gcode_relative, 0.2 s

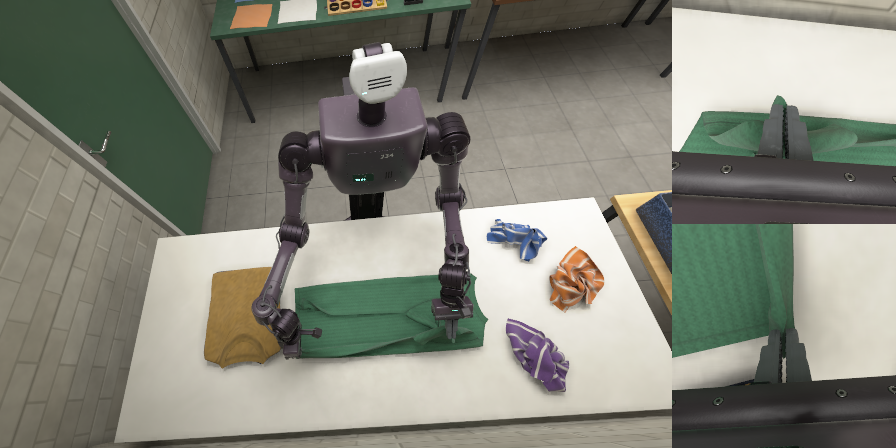R 585 -309 869, 28 0 -96, 96 -1 28, 4. L 582 189 951, 66 -1 -75, -1 -100 0, 2. Base. Camera 701 -90 2014, -45 -4 -89, 7 99 -9

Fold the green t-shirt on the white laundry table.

T1 G91 G1 X-15.0 Y-0.3 Z-4.4 A0.3 B-2.1 C-0.1 S0.0
T2 G91 G1 X-39.1 Y0.7 Z-11.8 A0.0 B-0.1 C0.2 S0.0
